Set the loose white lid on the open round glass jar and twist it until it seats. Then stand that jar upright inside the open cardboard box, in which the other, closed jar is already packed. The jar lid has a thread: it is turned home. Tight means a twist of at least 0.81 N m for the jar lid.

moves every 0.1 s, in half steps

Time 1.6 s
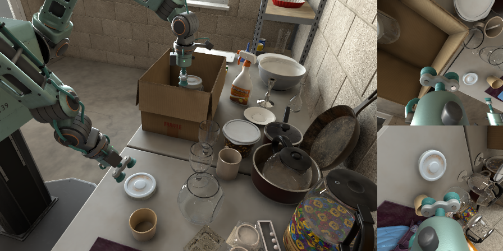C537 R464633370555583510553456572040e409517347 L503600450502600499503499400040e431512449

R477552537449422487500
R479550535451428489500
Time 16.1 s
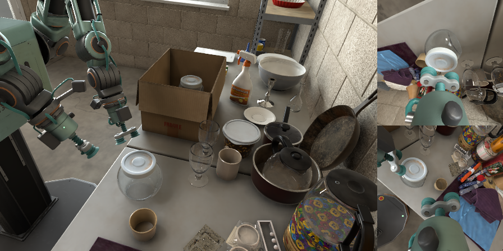C537 R450599354557582498560457433040e377507316 L464620389532589467572500569040e424508446

L532524470540502536460
L532536470543500538500
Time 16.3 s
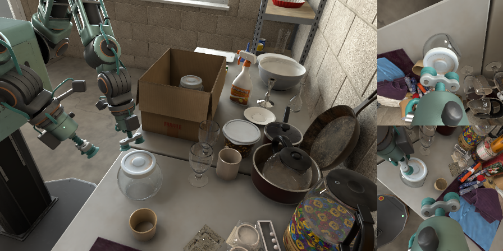C537 R450599354557582498560457433040e377507316 L468623385518597481572500569040e427513441

L528546474539500538500e554578447
L517548482527500526500e548570462
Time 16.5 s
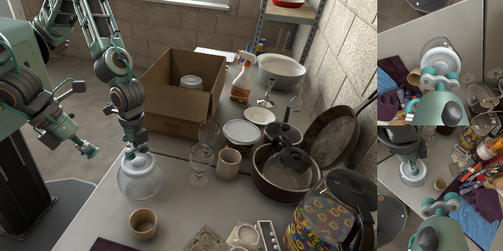C537 R450599353557582498560457432040e377507316 L471628383504600495572501569000e433521435

L507544493516500514500e528552472
L502532500e516532484
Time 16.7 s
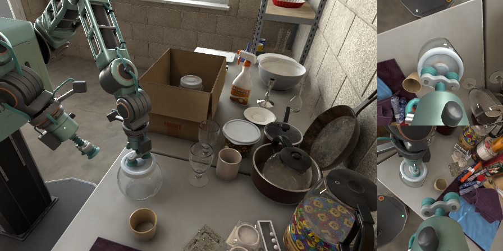C537 R450599354557582498560457433040e377507316 L471633382500600500572500569000e436527432

L498520500502500502500e513518496
Le506508499
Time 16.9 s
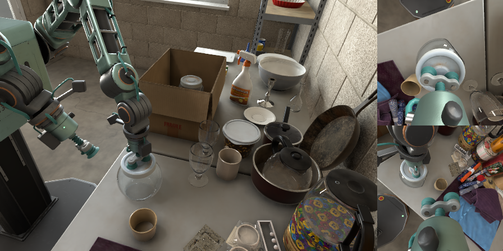C537 R450599354557582498560457433040e377507316 L471635382499600500572500569000e438530431

L500500500
hold
